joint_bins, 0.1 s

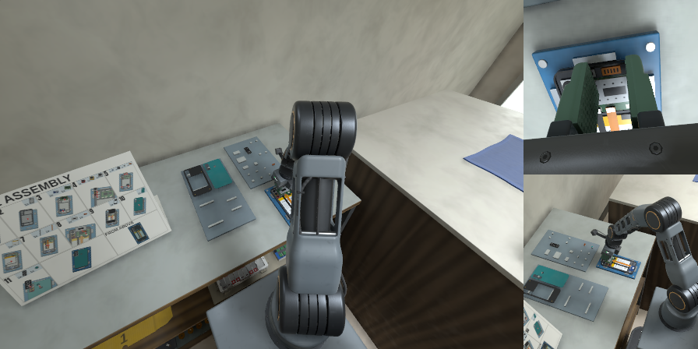R joints 32 30 116 22 22 -51, 456 -213 36, 27 0 -96, 0 -100 0, 26. Torso joints 512. Base. Head -29 47. Camera 10 128 690, 60 -33 -73, -48 -87 0

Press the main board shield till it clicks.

128 128 128 128 128 128 71 128 128 128 128 128 128
